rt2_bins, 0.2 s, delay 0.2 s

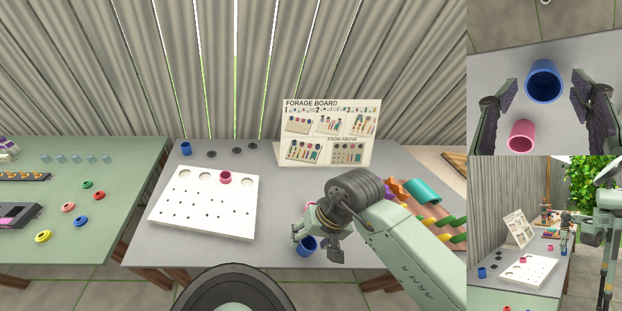R 413 -217 62, 0 1 -100, 18 98 1, 70. Base. Head 0 42. Camera 239 0 553, 74 0 -67, 0 -100 0

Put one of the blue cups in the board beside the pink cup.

0 128 128 126 129 128 128 191 128 128 128 128 128
